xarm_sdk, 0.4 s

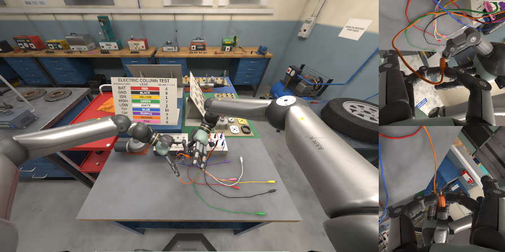R 462 2 162, -71 50 -50, -70 -49 51, 13, tips 0 -17 128, 23 80 144, 0 14 130, -23 80 144. L 463 19 180, -18 -82 -54, 71 -49 51, 5, tips 0 13 130, 23 -88 141, 0 -10 132, -23 -85 143. Base. Head 0 44. Camera 139 1 690, 72 0 -70, 0 -100 0
right.set_servo_cartesian([462.1, 2.2, 162.0, 134.4, 44.3, -90.5])
right.set_gripper_position(85)
right.move_thumb(0.0, -16.8, 127.8)
right.move_index(23.0, 79.6, 144.4)
right.move_middle(0.0, 13.5, 130.0)
right.move_ring(-23.0, 80.3, 144.4)
left.set_servo_cartesian([462.7, 19.0, 179.7, 136.3, 42.2, 22.6])
left.set_gripper_position(35)
left.move_thumb(0.0, 13.0, 129.8)
left.move_index(23.0, -87.6, 140.9)
left.move_middle(0.0, -9.8, 131.5)
left.move_ring(-23.0, -84.8, 142.7)
base.move(0.0, 0.0, 0.0)
head.move(-0.1, 44.0)

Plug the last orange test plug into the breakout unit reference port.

right.set_servo_cartesian([478.0, -51.8, 148.6, 141.1, 39.0, -88.4])
right.set_gripper_position(321)
right.move_thumb(0.0, -35.4, 130.6)
right.move_index(23.0, 101.6, 130.4)
right.move_middle(0.0, 32.2, 131.3)
right.move_ring(-23.0, 101.3, 130.5)
left.set_servo_cartesian([475.1, 27.0, 177.9, 142.2, 42.7, 31.2])
left.set_gripper_position(0)
left.move_thumb(0.0, -4.8, 115.6)
left.move_index(23.0, -87.5, 141.0)
left.move_middle(0.0, 19.1, 107.5)
left.move_ring(-23.0, -89.0, 139.8)
base.move(-0.1, 0.1, 0.0)
head.move(-0.2, 44.0)
